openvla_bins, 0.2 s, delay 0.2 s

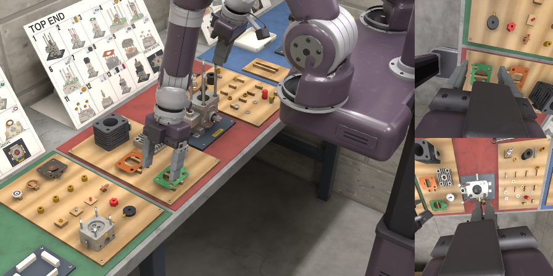R 33 -200 1436, -24 69 68, 50 -52 70, 10. L -106 68 1313, -17 90 40, -82 -36 46, 70. Base. Camera 1771, 2 -80 -59

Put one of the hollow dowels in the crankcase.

127 150 144 128 128 128 15 128 128 128 128 128 128 190 128 128 128
